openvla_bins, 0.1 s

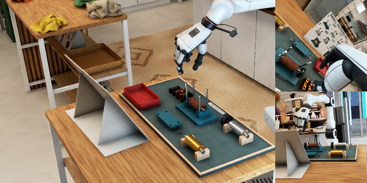R 210 -96 1901, -4 75 66, -90 25 -35, 27, tips 21 33 177, 21 100 178, 9 62 105, -14 57 94, -31 56 84. Camera 994, -8 -88 -46

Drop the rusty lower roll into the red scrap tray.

132 136 113 140 125 132 50 128 128 128 128 128 128 128 128 128 128 128 128 128 128 128
